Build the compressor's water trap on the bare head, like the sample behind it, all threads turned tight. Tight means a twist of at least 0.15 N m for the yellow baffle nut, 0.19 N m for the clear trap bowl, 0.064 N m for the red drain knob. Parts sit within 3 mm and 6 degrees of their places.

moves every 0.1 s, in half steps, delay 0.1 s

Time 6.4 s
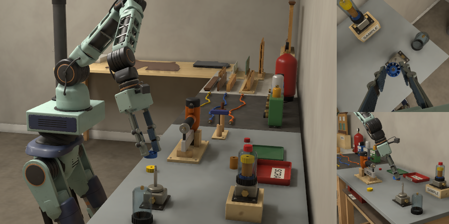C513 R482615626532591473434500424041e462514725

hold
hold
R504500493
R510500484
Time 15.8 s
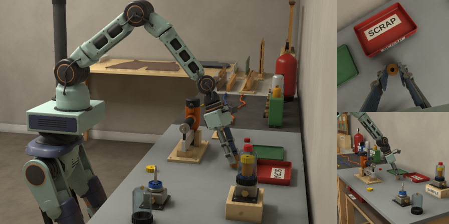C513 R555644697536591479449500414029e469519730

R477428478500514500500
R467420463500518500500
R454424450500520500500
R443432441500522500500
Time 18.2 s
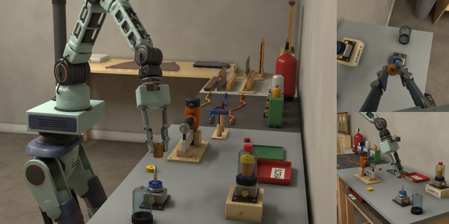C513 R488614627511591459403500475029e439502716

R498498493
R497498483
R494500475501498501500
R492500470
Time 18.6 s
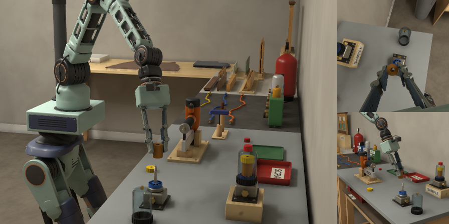C513 R487614624510591460403500474029e439503714

R494502472
R495508479499500499500
R497518489
R500520497
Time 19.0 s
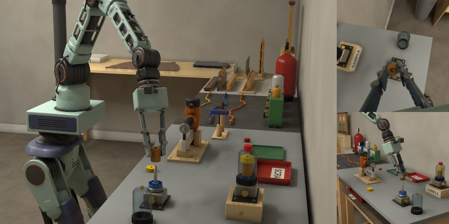C513 R486616619511591460403500474029e439505710

R500524500
R501526501
R500528500
R500528500
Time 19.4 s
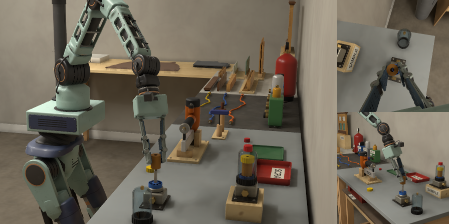C513 R486622619511591459403500474029e441507708

R500530500
R499532501
R500544503
R501548501
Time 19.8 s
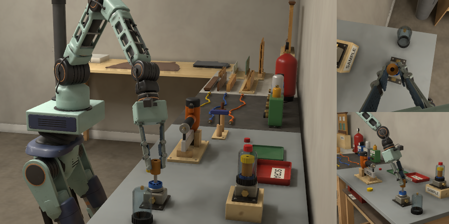C513 R486627619511590459403500474029e442509707

R500544500
R500538500
R500532500
R500526500
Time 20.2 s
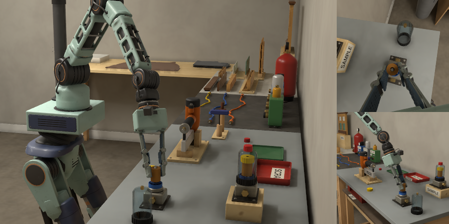C513 R486632619511590459403500474028e444511705

R500520500
hold
hold
hold
R500506500501500501518
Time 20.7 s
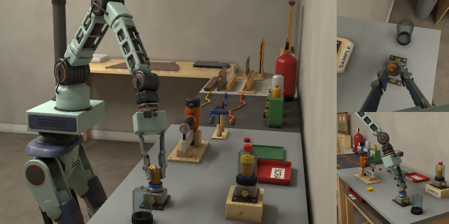C513 R486633619511590459403500474028e445512705

R500502500
R500498500
hold
hold
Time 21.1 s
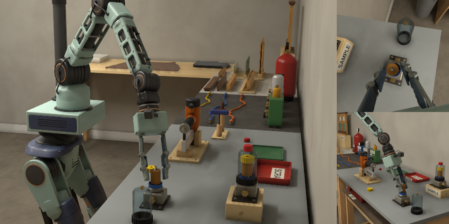C513 R486633619511591459403500474046e445511705

hold
R500492500
R500480500
R499466504
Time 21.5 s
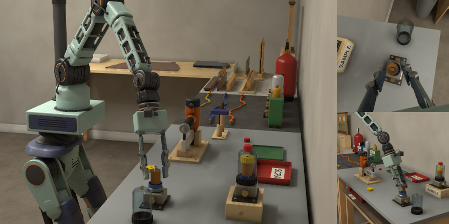C513 R486631619511591459403500474047e444510706

R499456513503498500507
R498452531503492500500e475468532
R496456554501488501500
R498468578501484501500
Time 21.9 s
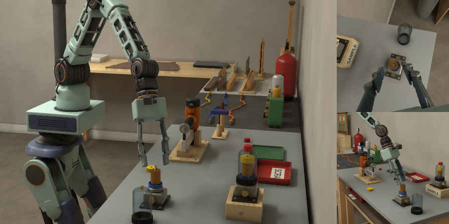C513 R486621626513591461405500469053e439504712

R494484594504480501500
R493500601504478501500
R493508603503478503500
R496516606503478503500
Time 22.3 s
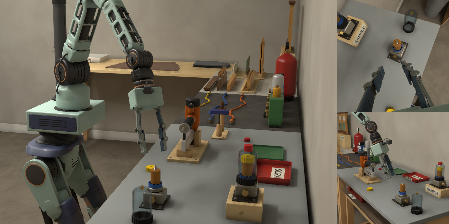C513 R484619645517592464410500456053e432498720

R493522603504478501500
R493528603506478503500
R493532601506478503500
R495542595504478501500
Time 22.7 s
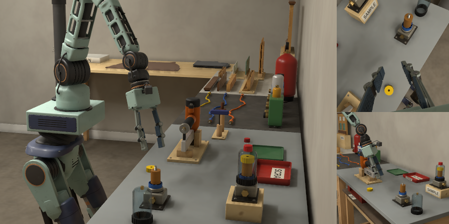C513 R483624667521593469418500442053e427493729

R494552588503478503500
R495558572503480503500
R497556555503484503500
R498546534504488501500
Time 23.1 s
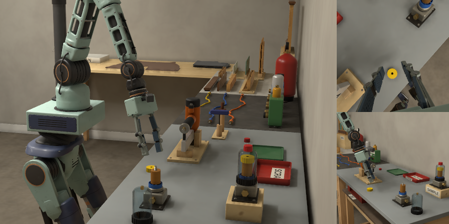C513 R482637686524594475429500429053e433494732

R500528517
R499514507501498501500
hold
hold
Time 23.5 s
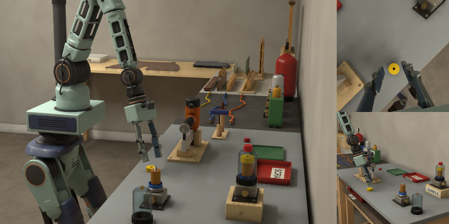C513 R482641688524594477431500427054e436496730

hold
R501508499
R501516499
R503524500
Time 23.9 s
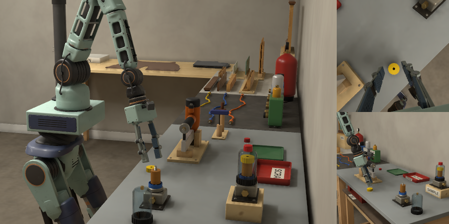C513 R482642688524594477431500427053e438496729

R500528500
R500528500
R499526501
R499518501
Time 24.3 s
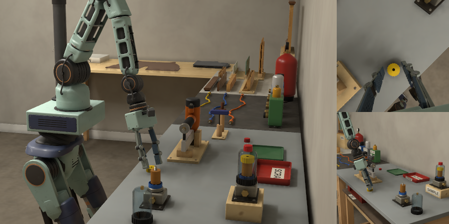C513 R482648688524594477431500427054e444500728

R500508500500498497500
hold
R500500500500500500500
hold
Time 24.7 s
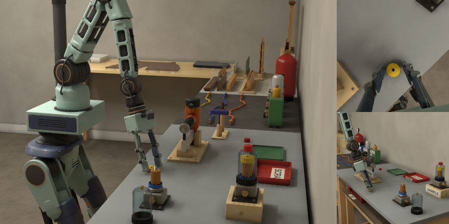C513 R482649688525594477432500427053e445501727

hold
R499502499500500500479
hold
hold
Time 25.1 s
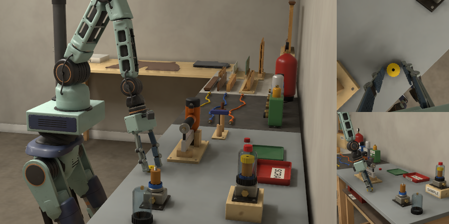C513 R482650688525594477432500427046e445501727

hold
hold
R500498500
R500492500500502500494
R501482499
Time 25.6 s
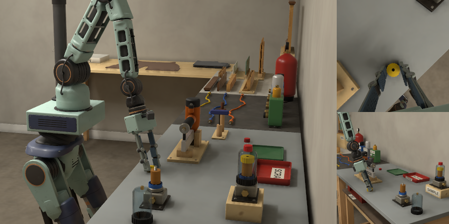C513 R482649688525594477432500427037e445501727

R501464493500504500500
R500446483500508500500
R501430470500514500500
R502424455500518500500
